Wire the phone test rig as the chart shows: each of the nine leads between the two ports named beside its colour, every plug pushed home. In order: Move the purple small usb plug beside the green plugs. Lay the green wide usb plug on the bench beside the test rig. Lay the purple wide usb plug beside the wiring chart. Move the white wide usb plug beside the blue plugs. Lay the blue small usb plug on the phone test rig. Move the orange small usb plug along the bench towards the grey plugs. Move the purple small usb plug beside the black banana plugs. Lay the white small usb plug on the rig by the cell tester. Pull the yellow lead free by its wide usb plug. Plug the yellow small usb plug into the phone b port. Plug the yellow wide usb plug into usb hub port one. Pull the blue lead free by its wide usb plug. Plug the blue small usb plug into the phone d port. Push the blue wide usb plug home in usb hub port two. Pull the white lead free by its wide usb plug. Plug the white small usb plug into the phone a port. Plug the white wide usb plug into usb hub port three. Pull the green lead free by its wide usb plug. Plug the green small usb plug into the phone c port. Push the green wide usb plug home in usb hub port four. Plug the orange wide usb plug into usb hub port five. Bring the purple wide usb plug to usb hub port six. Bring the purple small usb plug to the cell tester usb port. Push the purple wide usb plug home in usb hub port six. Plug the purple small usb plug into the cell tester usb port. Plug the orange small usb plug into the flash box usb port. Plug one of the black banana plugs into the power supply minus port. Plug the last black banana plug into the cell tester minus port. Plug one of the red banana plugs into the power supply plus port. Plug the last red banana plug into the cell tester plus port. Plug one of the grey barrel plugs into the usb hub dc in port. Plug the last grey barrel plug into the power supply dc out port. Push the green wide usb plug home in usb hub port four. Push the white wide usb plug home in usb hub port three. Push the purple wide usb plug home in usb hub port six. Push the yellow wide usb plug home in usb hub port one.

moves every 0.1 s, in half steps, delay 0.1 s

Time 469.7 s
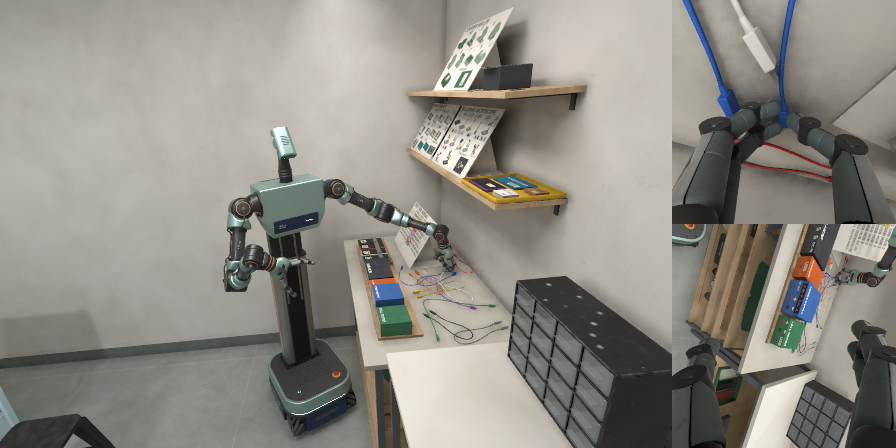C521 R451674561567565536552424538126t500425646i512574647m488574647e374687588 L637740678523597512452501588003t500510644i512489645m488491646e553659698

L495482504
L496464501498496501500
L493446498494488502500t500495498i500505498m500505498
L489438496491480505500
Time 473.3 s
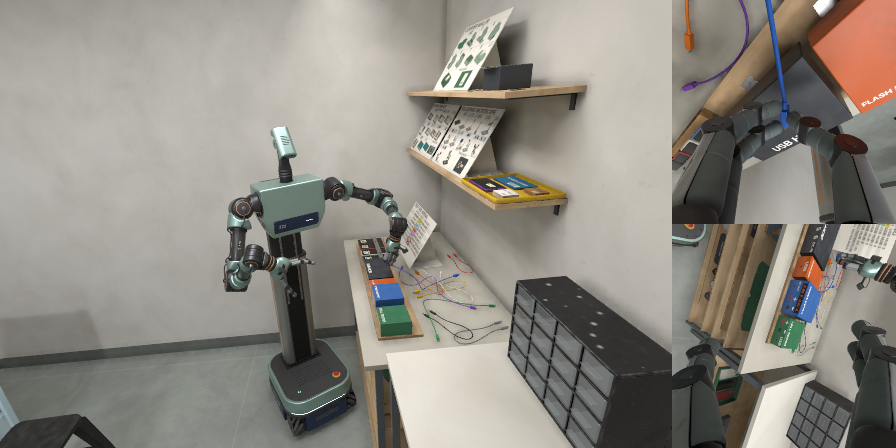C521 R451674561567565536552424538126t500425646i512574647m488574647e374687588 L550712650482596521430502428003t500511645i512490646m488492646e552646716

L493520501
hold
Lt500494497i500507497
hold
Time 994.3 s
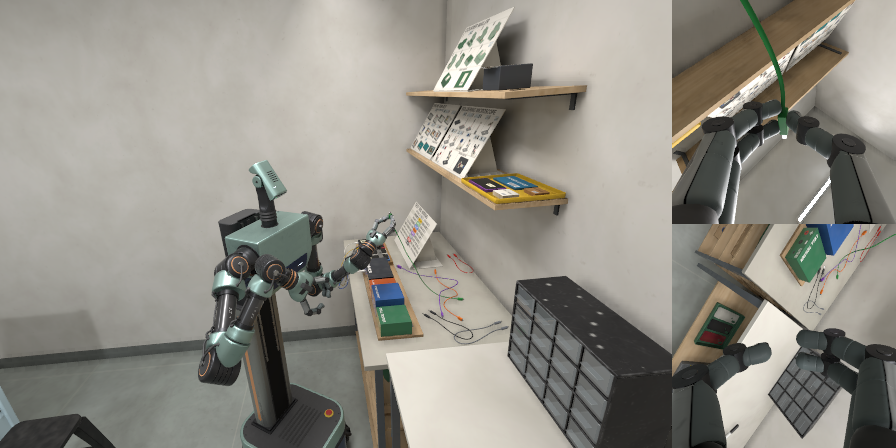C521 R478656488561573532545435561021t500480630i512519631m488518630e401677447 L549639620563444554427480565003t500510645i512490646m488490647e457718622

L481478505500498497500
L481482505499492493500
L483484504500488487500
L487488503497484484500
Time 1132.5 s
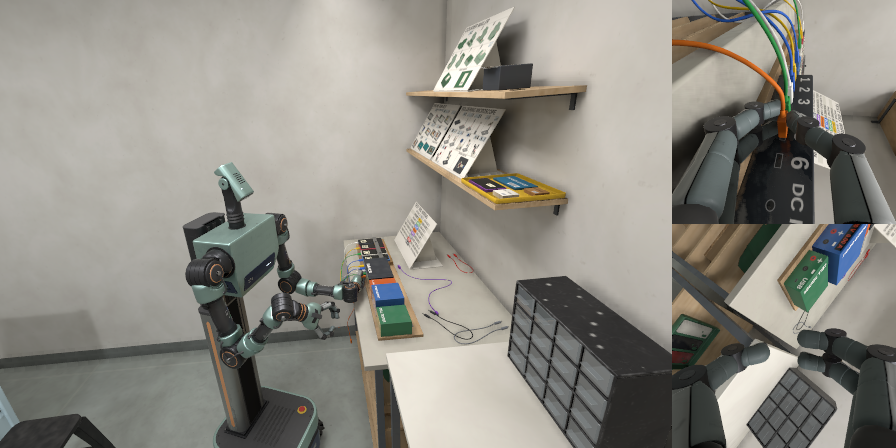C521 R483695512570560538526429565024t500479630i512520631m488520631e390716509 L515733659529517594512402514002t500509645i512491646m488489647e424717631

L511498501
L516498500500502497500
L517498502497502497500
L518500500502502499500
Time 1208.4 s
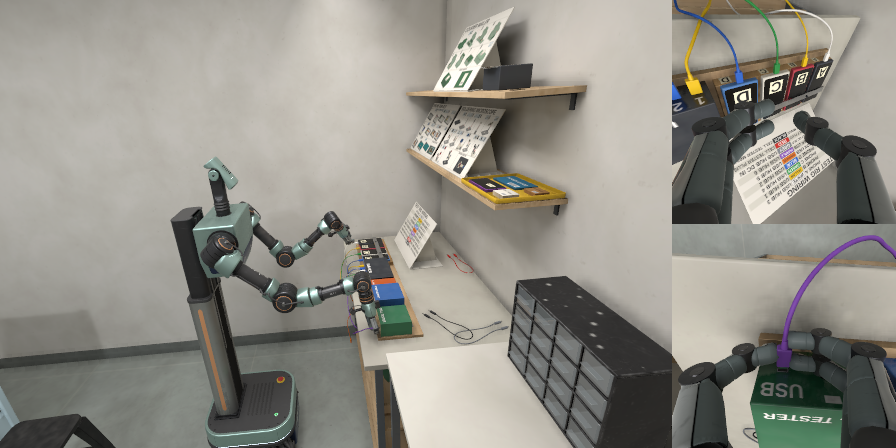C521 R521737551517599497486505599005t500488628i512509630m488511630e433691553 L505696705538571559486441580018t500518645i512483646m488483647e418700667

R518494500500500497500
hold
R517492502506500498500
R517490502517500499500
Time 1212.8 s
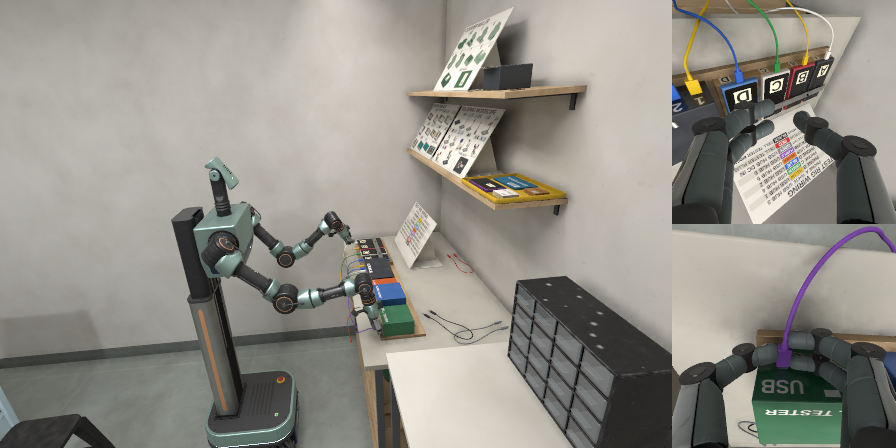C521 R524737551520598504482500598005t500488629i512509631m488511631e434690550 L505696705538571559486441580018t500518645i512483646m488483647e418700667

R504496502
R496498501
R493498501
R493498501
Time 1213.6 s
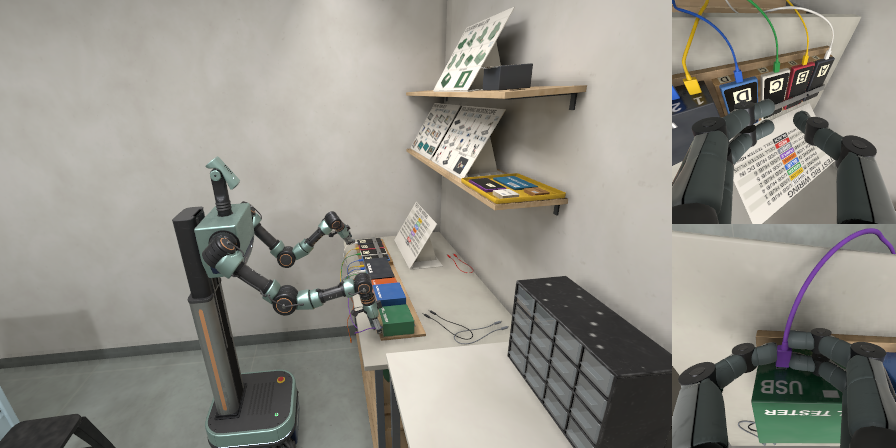C521 R524737551521598504482500598005t500487629i512509631m488510631e433691550 L505696705537571559486441580018t500518645i512483646m488483647e418700667

hold
R497498500501498502500
R499498498500496503500
R502498499500496503500
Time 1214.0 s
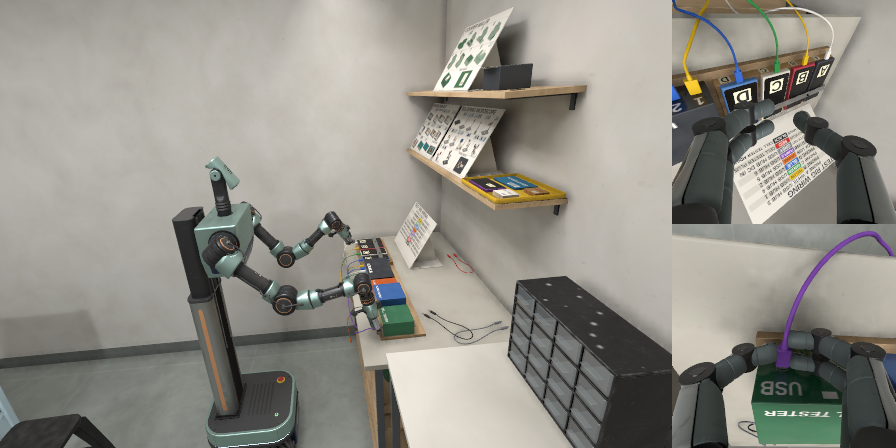C521 R523737551520598504482500598005t500487629i512509631m488510631e432691550 L505696705537571559486441580018t500518645i512483646m488483647e418700667

hold
R504498499t500509495i500492495m500491495
R506498501t500510494i500491495m500490495
Rt500511493i500490494m500489494
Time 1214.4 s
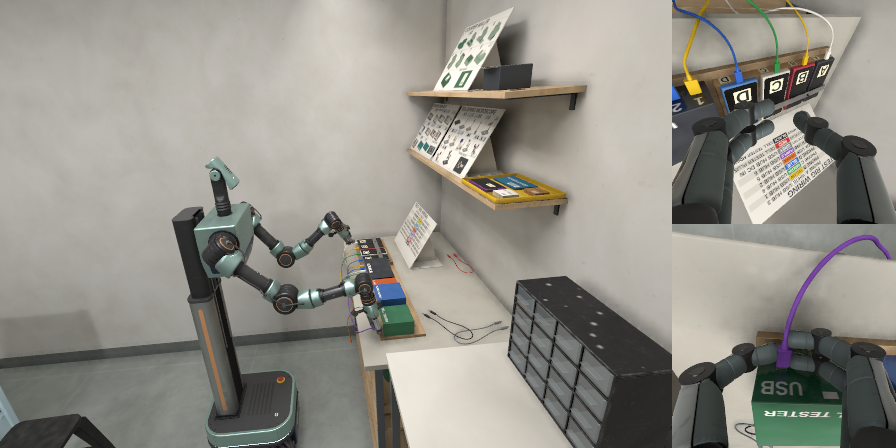C521 R524737551519598505480499598005t500487629i512509631m488511631e434690550 L505696705538571559486441580018t500518645i512483646m488483647e418700667

hold
hold
R500498500t500510495i500492495m500491495
R497498500t500504497i500498497m500497497
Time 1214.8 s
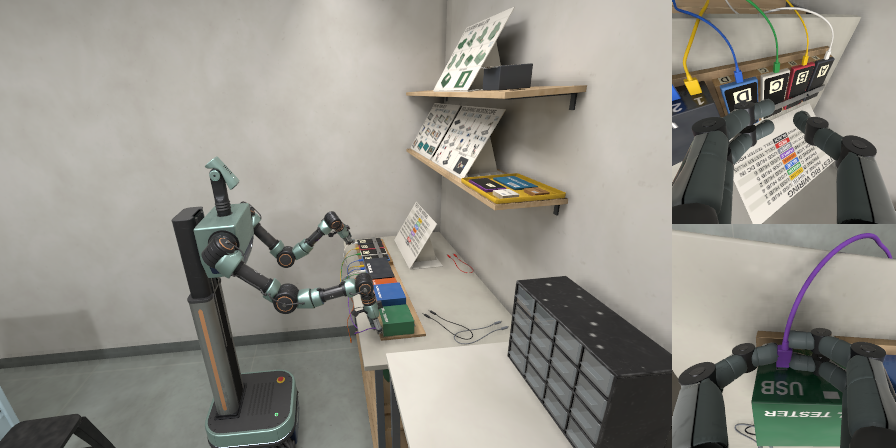C521 R524737551519598504480499598005t500488629i512509631m488511631e434690550 L505696705538571559486441580018t500518645i512483646m488483647e418700667

Rt500497500i500505499m500503499
Rt500495501i500507500m500505500
R497496500t500495501i500507500m500505500
R494496499i500505500m500504500
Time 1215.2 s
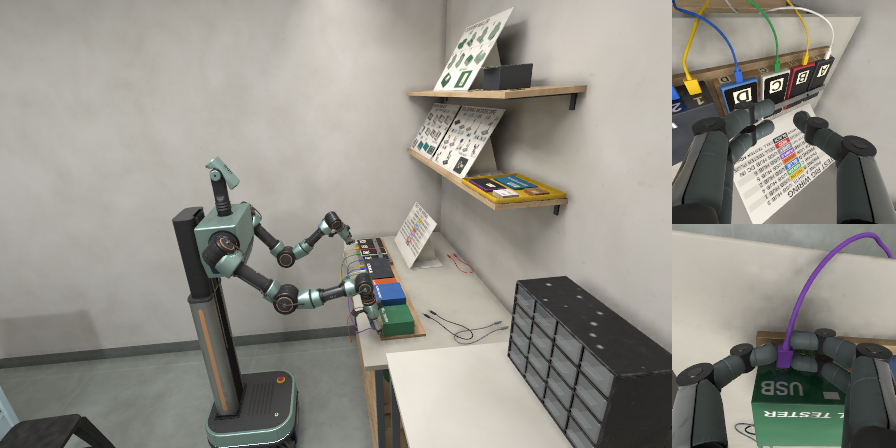C521 R524737551519598505480499598011t500485629i512513630m488513630e433690550 L505696705537571559486441580018t500518645i512483646m488483647e418700667

R492498499i500503500m500502500
R490498501i500501500
Ri500499500m500499500
Rt500501500i500498500
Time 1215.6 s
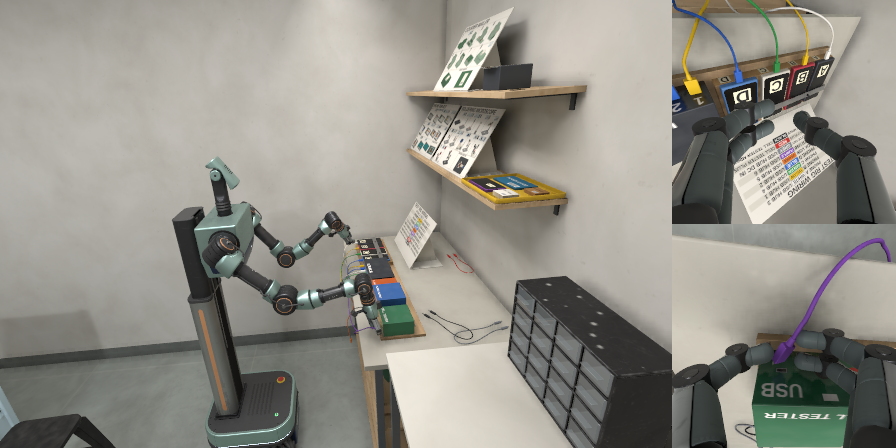C521 R523737551519598504480499598018t500482629i512518631m488517630e433691550 L505696705537571559486441580018t500518645i512483646m488483647e418700667

Rt500501500
hold
hold
hold
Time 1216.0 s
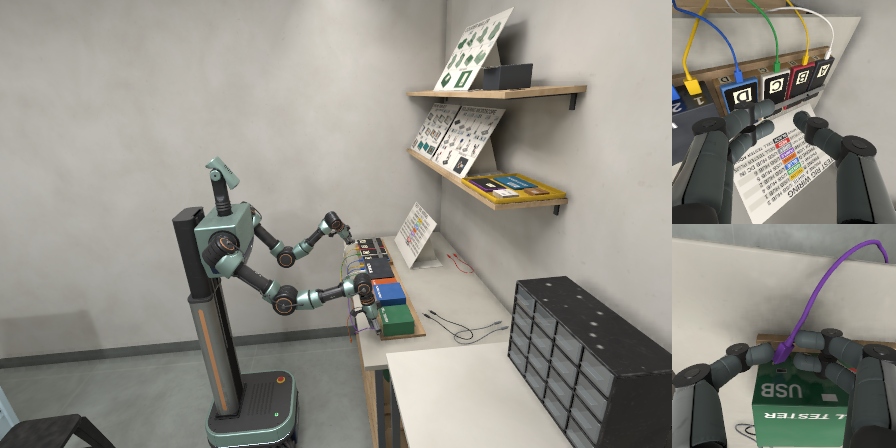C521 R523737551519598504480499598017t500483629i512517631m488516630e432691550 L505696705537571559486441580018t500518645i512483646m488483647e418700667

Rt500496500i500504499m500505500
Rt500495500i500506499
Ri500505500m500505500
Ri500502500
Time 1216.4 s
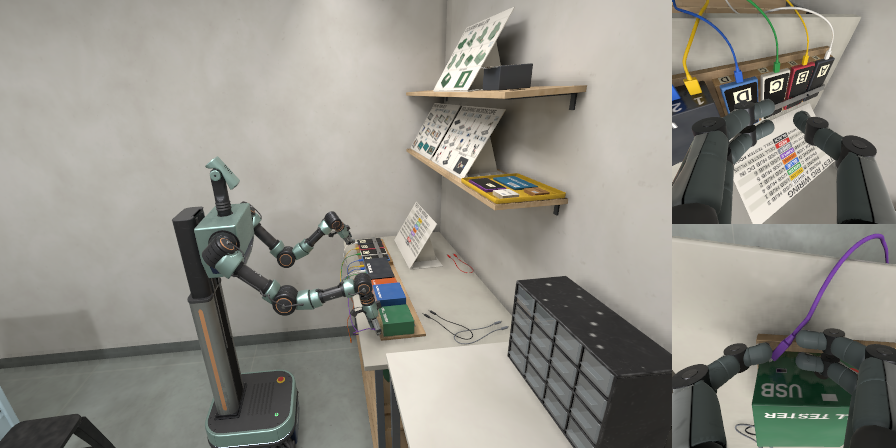C521 R523737551519598504480499598023t500480629i512520630m488519630e432691550 L505696705537571559486441580018t500518645i512483646m488483647e418700667

hold
hold
R497498500
hold
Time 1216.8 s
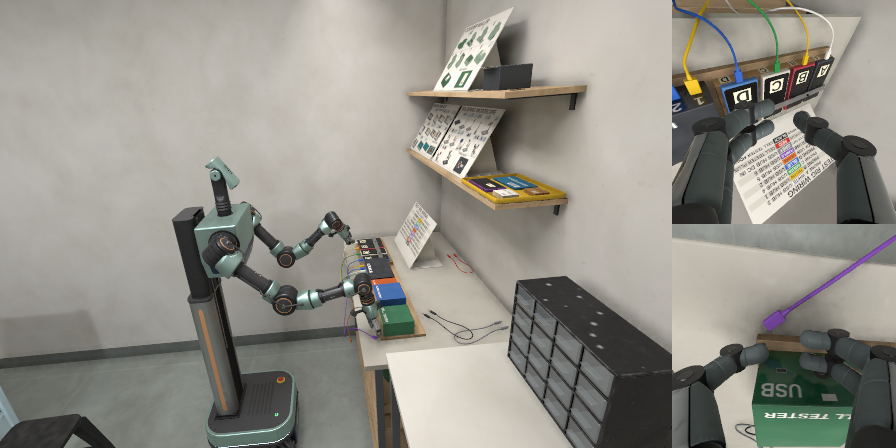C521 R523737551519598504480499598027t500478629i512522630m488522630e432691550 L505696705537571559486441580018t500518645i512483646m488483647e418700667

hold
R494498499
R493498501
hold
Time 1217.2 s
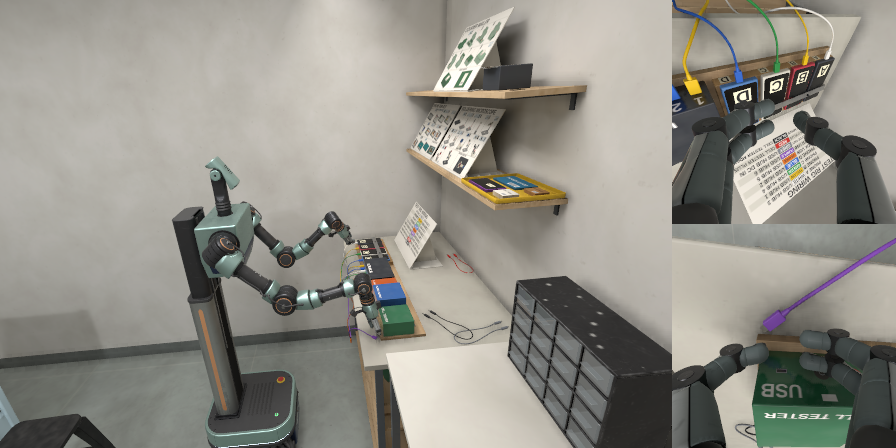C521 R522737551519598504480499598027t500478629i512522630m488522630e432692549 L505696705537571559486441580018t500518645i512483646m488483647e418700667

hold
R497498500
hold
hold
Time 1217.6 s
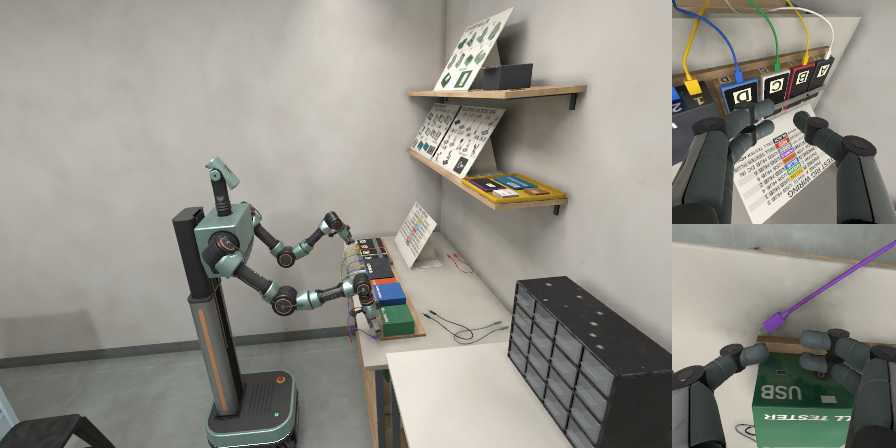C521 R522737551519598504480499598027t500478629i512522630m488522630e432692550 L505696705537571559486441580018t500518645i512483646m488483647e418700667

hold
hold
hold
hold
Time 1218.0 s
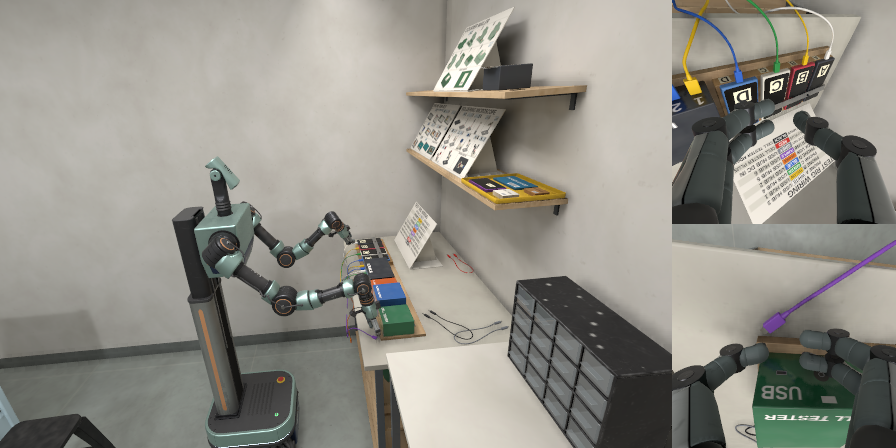C521 R522737551519598504480499598027t500478629i512522630m488522630e432692549 L505696705537571559486441580018t500518645i512483646m488483647e418700667

hold
hold
hold
hold
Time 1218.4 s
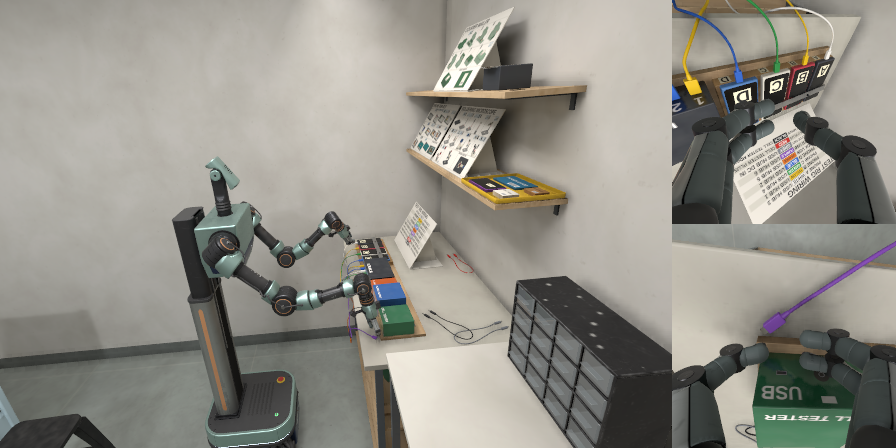C521 R522737551519598504480499598027t500478629i512522630m488522630e432692549 L505696705537571559486441580018t500518645i512483646m488483647e418700667

hold
hold
R492498499500514503500t500498500i500502500m500502500
R486500499499528506500t500495500i500504500m500504500
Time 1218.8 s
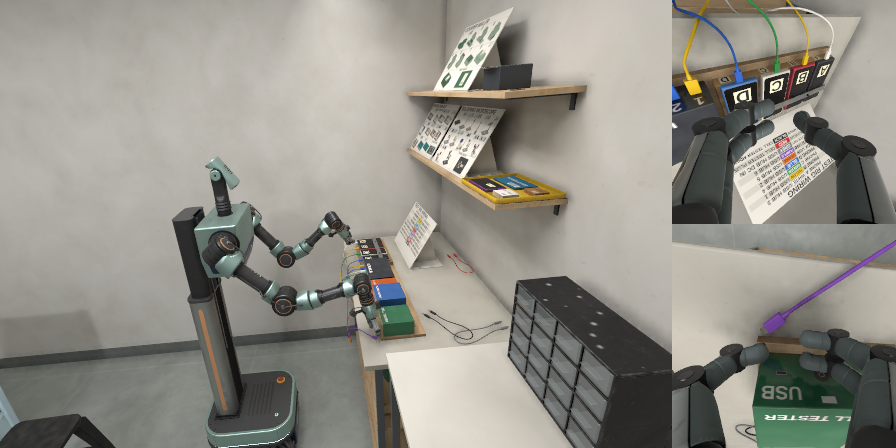C521 R522737551519598504480499598027t500478629i512522630m488522630e432692549 L505696705537571559486441580018t500518645i512483646m488483647e418700667

R484502500499534506500m500504500
R486502499498534507500
R486500499498532507500
R487502497499530506500
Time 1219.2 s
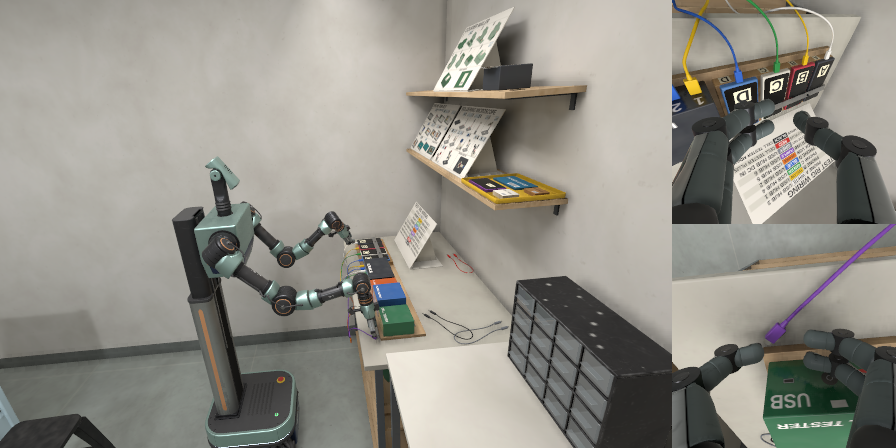C521 R519737550515599500502500600035t500473629i512525630m488525630e432692551 L505696705537571559486441580018t500518645i512483646m488483647e418700667

R492508499501518504500
R494512499
R497512500
R497514500
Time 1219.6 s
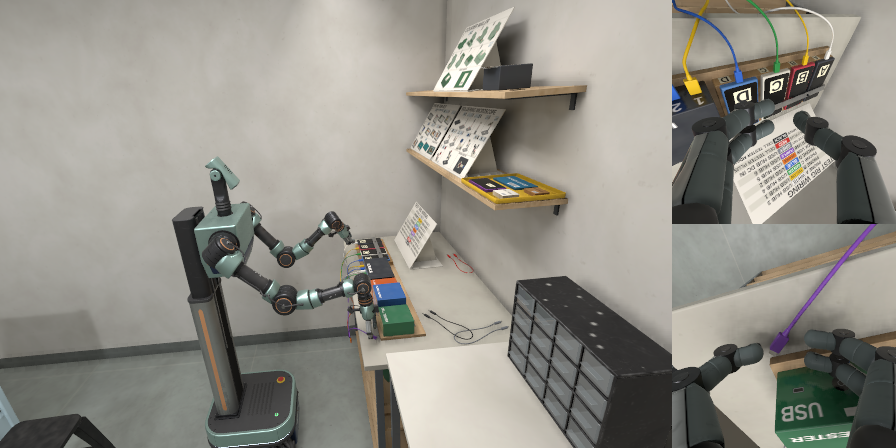C521 R518739550512599498516500599036t500473629i512526630m488526631e432692551 L505696705537571559486441580018t500518645i512483646m488483647e418700667

R498514501
R498516501
R498514501
R497512500
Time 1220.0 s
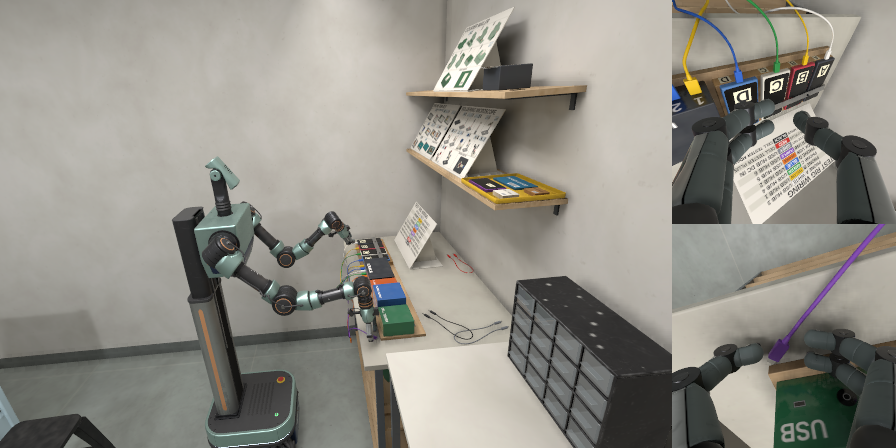C521 R518743550512599498516500599036t500473629i512526630m488526631e431693551 L505696705537571559486441580018t500518645i512483646m488483647e418700667

R497508500
hold
hold
Rt500506500i500496500m500496500
R497500500t500507500m500495500
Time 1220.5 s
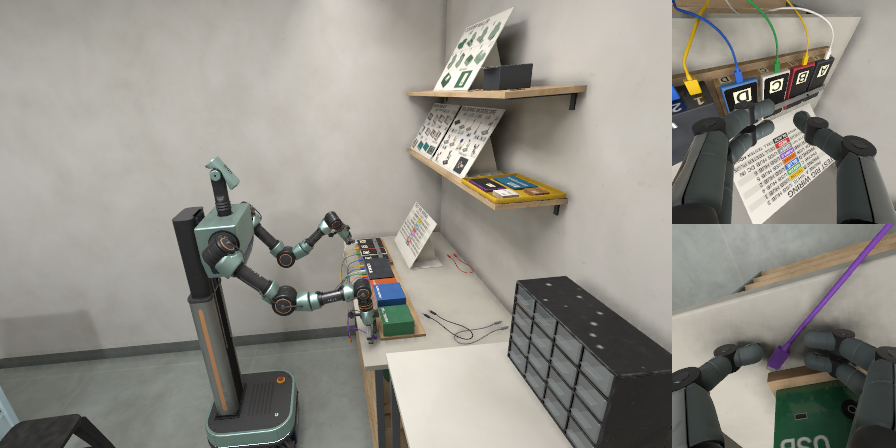C521 R518745550512599498516500599036t500473629i512525630m488526631e431693552 L505696705537571559486441580018t500518645i512483646m488483647e418700667

R499500498i500496500m500495500
R499500496i500496501m500495500
Ri500496501m500495500
R499500498t500501500i500496501m500496500
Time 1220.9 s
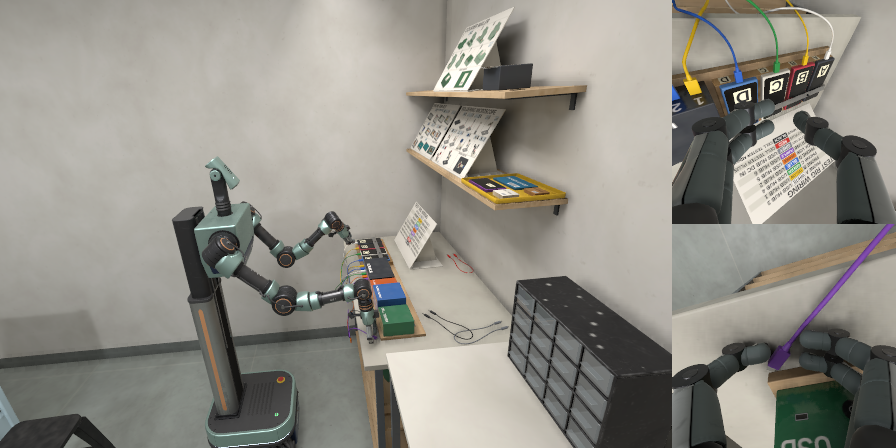C521 R518745549512599498516500599024t500479629i512521630m488521630e431693551 L505696705537571559486441580018t500518645i512483646m488483647e418700667

Rt500502500i500496501
Rt500499500i500500501
Rt500502499i500498500m500497499
Rt500503498m500497499
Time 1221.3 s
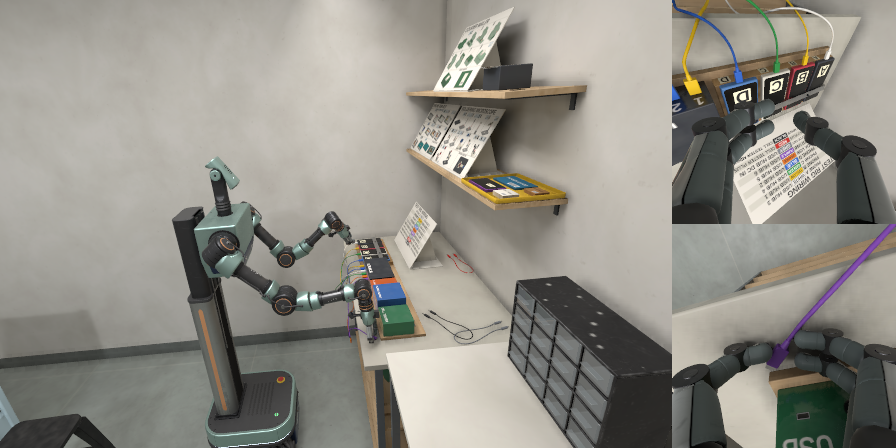C521 R518745549512599498516500599019t500481630i512517630m488517630e431693551 L505696705537571559486441580018t500518645i512483646m488483647e418700667

Rt500502499
R496500498t500502500i500498500m500498500
R496500495t500502500i500498500
Ri500498500m500498500
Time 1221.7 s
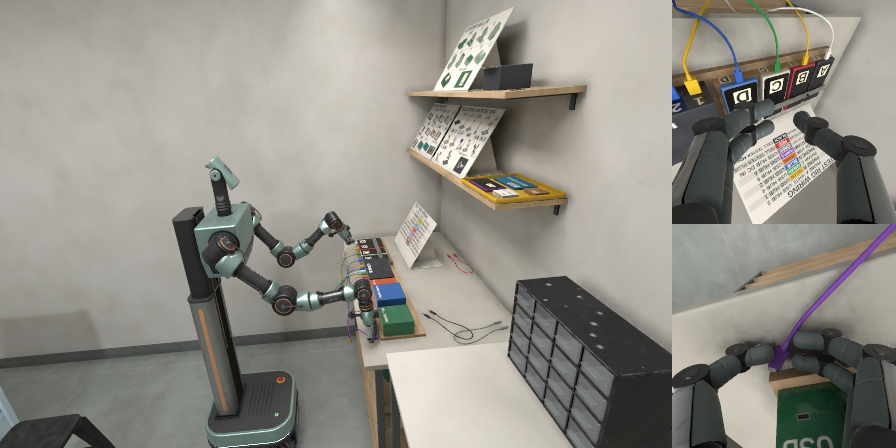C521 R518745549512599498516500599015t500483628i512516630m488514630e431693551 L505696705537571559486441580018t500518645i512483646m488483647e418700667

Rt500502500i500498500
Ri500498500m500498500
Rt500502500i500498500
Ri500498500
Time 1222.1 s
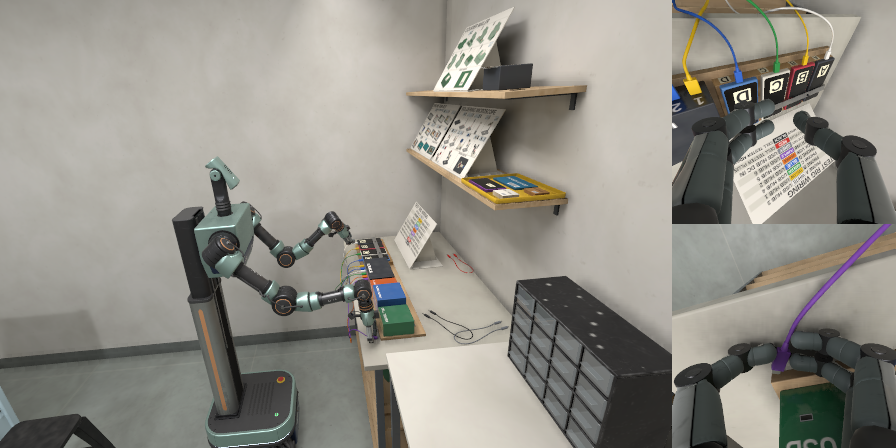C521 R518745549512599498516500599011t500485629i512514629m488512630e431693551 L505696705537571559486441580018t500518645i512483646m488483647e418700667

Rt500502499m500498499
Ri500498500
Rt500503499i500497500m500497499
Rt500506497i500495499m500494498
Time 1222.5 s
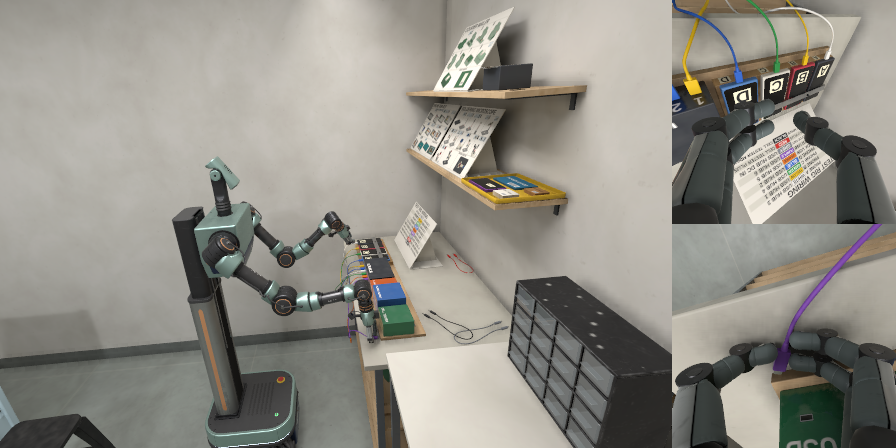C521 R518745549512599498516500599009t500486628i512513629m488511630e431693551 L505696705537571559486441580018t500518645i512483646m488483647e418700667

R498500501t500510494i500492497m500492496
Rt500510494i500492497m500491496
Rt500510494
Rt500511494
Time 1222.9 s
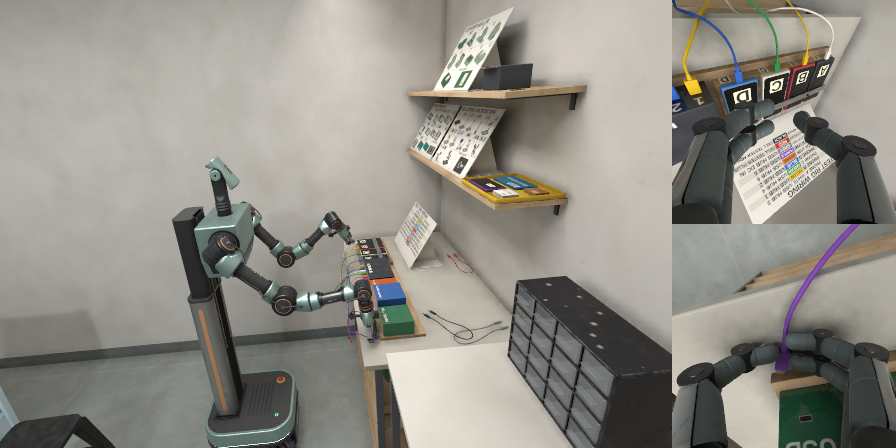C521 R518746549512599498516500599006t500487628i512509628m488511630e431693551 L505696705537571559486441580018t500518645i512483646m488483647e418700667

Ri500494497m500490495
Rm500489495
hold
hold
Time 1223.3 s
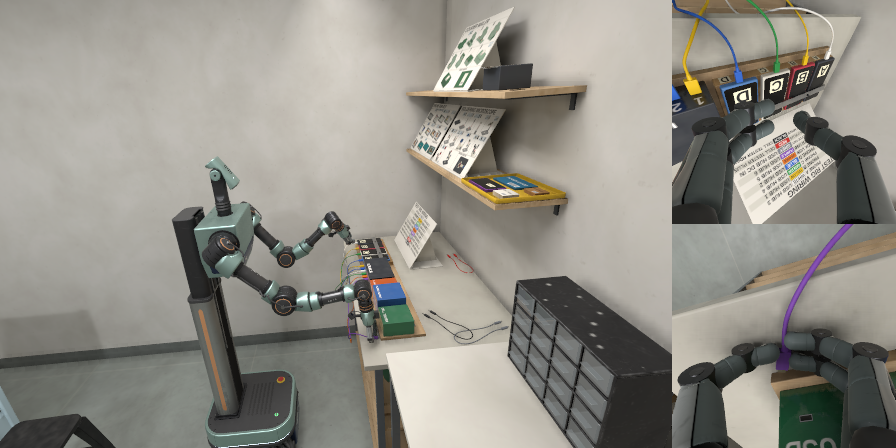C521 R518745549512599498516500599006t500487629i512508629m488511630e431693551 L505696705537571559486441580018t500518645i512483646m488483647e418700667

R497500500
hold
hold
hold
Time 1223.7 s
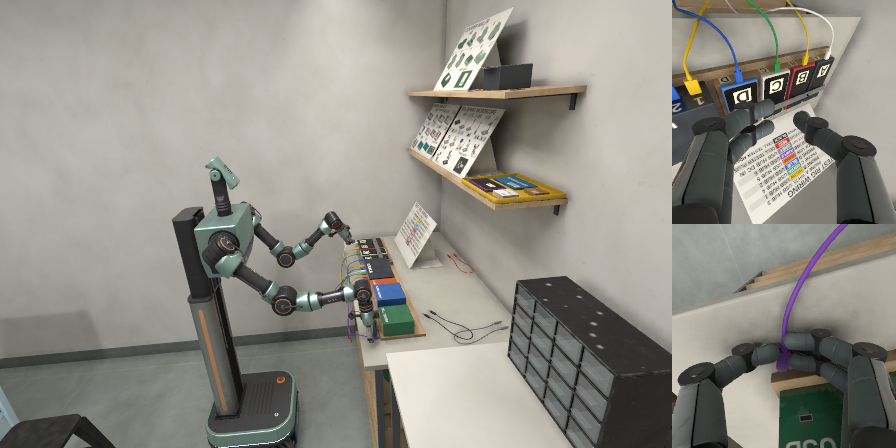C521 R518745549512599498516500599005t500487629i512508629m488511631e431693551 L505696705537571559486441580018t500518645i512483646m488483647e418700667

hold
R496492501
R494486499
R496480501499494498500
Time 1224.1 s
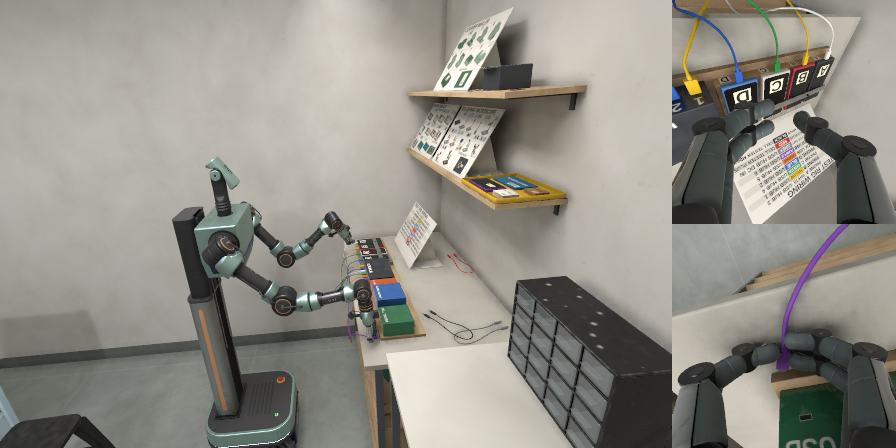C521 R518745549512599498516500599005t500487629i512508629m488512631e431693551 L505696705537571559486441580018t500518645i512483646m488483647e418700667

R496478501500488497500
R498478504502478499500
R498478504502468499500
R499478506500462497500
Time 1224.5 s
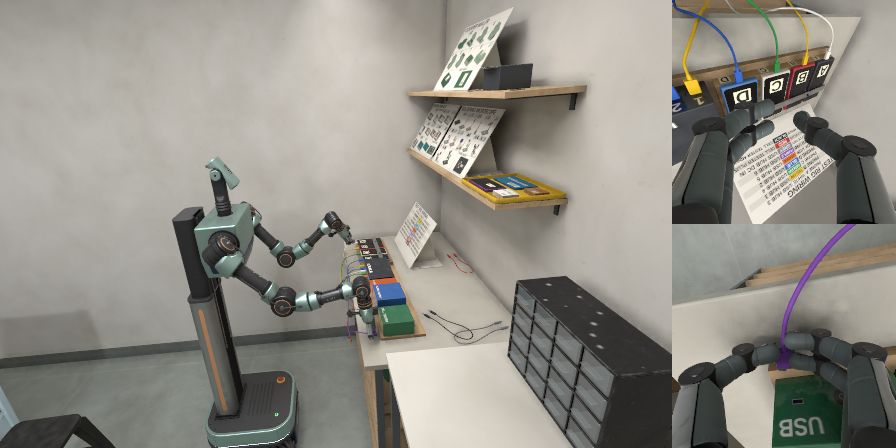C521 R517741549513599500505499600005t500488629i512508629m488512631e431693550 L505696705537571559486441580018t500518645i512483646m488483647e418700667

R499480506502464496500
R498480504502474499500
R498478501502482499500
R498484501t500509495i500495497m500489495
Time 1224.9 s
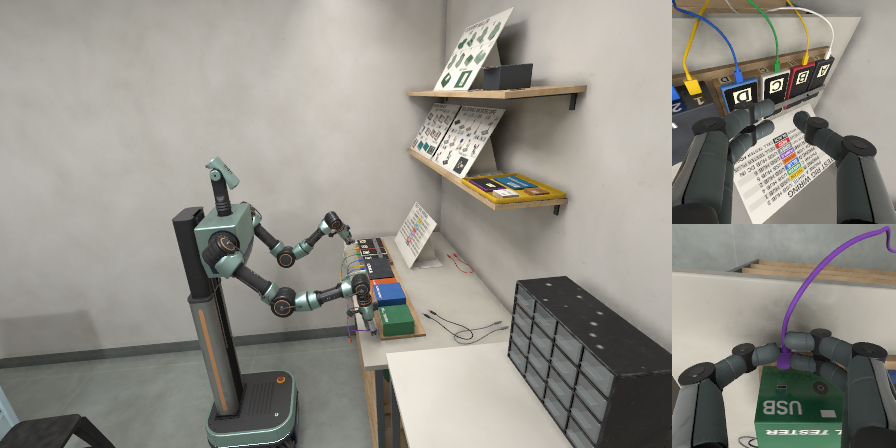C521 R518737550514599504482499598005t500488629i512508629m488512631e431693549 L505696705537571559486441580018t500518645i512483646m488483647e418700667

Rt500508496i500496498m500491496
hold
hold
hold
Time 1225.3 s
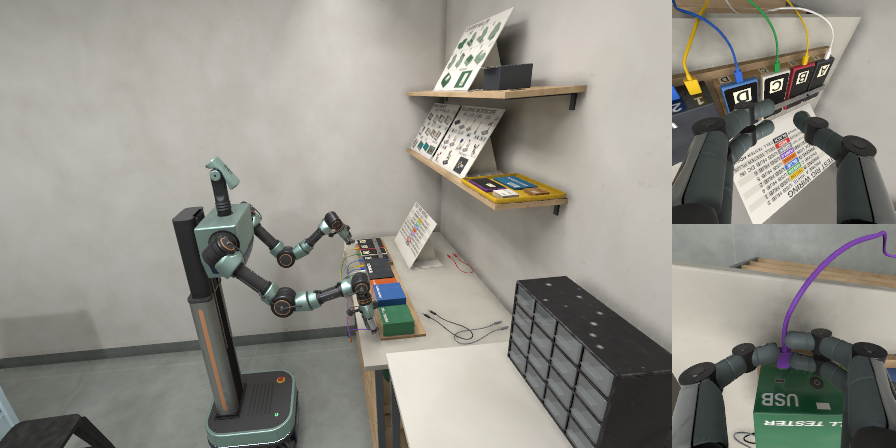C521 R518736550515599505479498598005t500488629i512509630m488512631e431693549 L505696705537571559486441580018t500518645i512483646m488483647e418700667

hold
hold
hold
hold
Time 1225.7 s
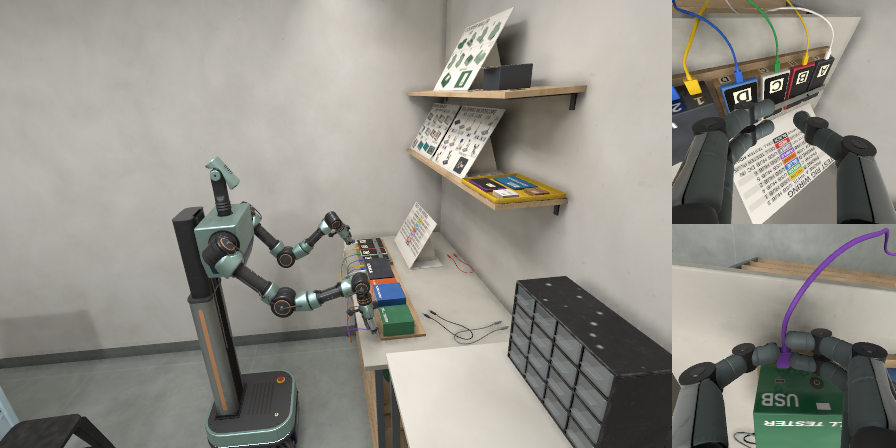C521 R518736550515599505480498598006t500488629i512509630m488512631e431693549 L505696705537571559486441580018t500518645i512483646m488483647e418700667

R503496500499500496500
R510496499498502491500
R514496501498502488500
R511496501499502490500
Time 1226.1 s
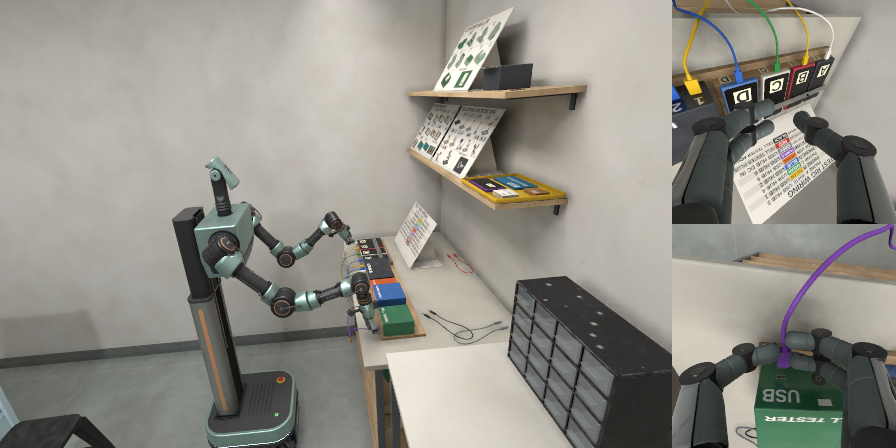C521 R519736550518598504480500598005t500488629i512509630m488512631e430693549 L505696705537571559486441580018t500518645i512483646m488483647e418700667

R506498501499502493500
hold
hold
hold
